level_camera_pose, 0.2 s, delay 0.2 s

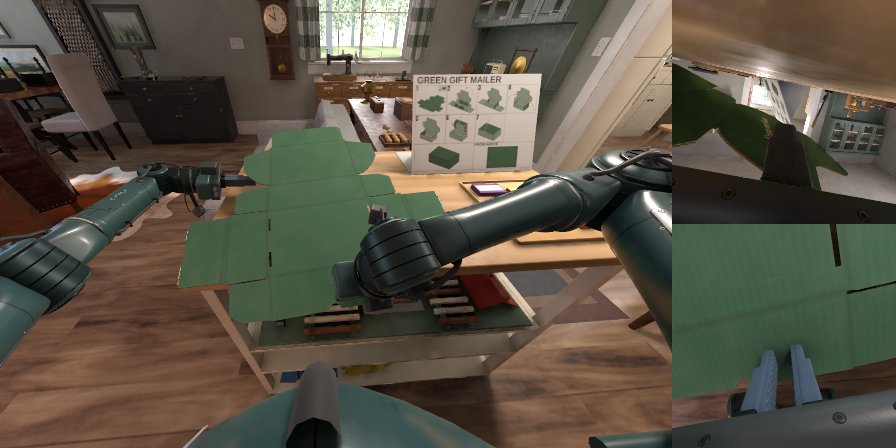R 45 351 242, -8 89 44, 98 0 18, 16. L -229 296 539, 93 18 31, -31 -2 95, 0. Base. Camera 1202, 0 64 77, 100 0 0
R511588311492589544598500518016 L443574385593518531469498595000 B500500500

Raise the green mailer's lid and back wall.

R511585311492589545598500517024 L450574387593518531468498595000
